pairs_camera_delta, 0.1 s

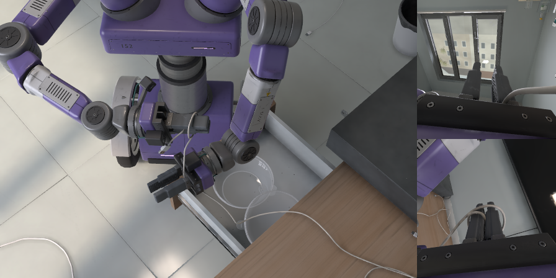R -11 -30 1146, 97 4 -22, -18 -44 -88, 6. L -116 117 1255, -85 46 -24, 51 63 -59, 22. Camera 1410, -3 -49 -87

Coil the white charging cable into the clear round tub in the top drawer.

R: position x=+0 y=-2 z=+1 rotation rx=+24.6 ry=+1.0 rz=-5.9 grip=-6 | L: position x=+0 y=+2 z=-3 rotation rx=-0.8 ry=+1.1 rz=+0.5
